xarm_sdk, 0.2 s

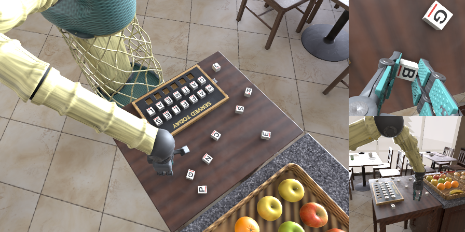R 752 -446 911, 0 0 -100, 57 -82 0, 29. Base. Camera 950 -596 1768, -31 35 -89, 80 60 -4
arm.set_servo_cartesian([752.5, -445.7, 911.3, -179.9, -0.1, 34.5])
arm.set_gripper_position(223)
base.move(0.0, 0.0, 0.0)

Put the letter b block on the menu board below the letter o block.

arm.set_servo_cartesian([744.2, -427.6, 937.8, -180.3, 0.1, 36.0])
arm.set_gripper_position(156)
